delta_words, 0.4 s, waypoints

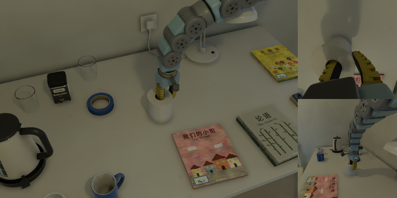R 70 866 855, 0 100 0, 85 0 53, 28. Base. Camera 942, 0 71 70, 100 0 0

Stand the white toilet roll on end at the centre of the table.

R down 4 tipaway 0 close 6 B500500500
